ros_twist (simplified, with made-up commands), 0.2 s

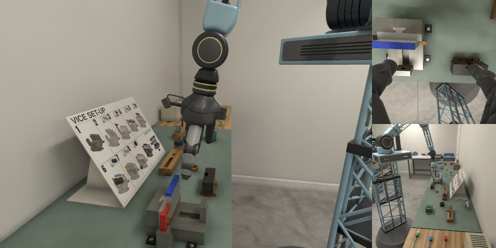R 204 563 159, 12 10 -99, 65 -76 1, 122, tips 0 -75 176, 30 120 161, 0 70 178, -30 125 157. Base. Camera -218 910 401, 76 -59 -26, -61 -79 0

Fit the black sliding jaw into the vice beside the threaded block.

twist: {linear: {x: 0.079, y: -0.223, z: -0.046}, angular: {x: 0.26, y: -0.43, z: -0.04}}
gripper: {position: 0.121}
thumb: {thumb_x: 0.000, thumb_y: 0.009, thumb_z: 0.003}
index: {index_x: 0.000, index_y: 0.000, index_z: 0.000}
middle: {middle_x: 0.000, middle_y: 0.000, middle_z: 0.000}
ring: {ring_x: 0.000, ring_y: 0.000, ring_z: 0.000}
cmd_vel: {linear: {x: 0.000, y: 0.000}, angular: {z: 0.00}}
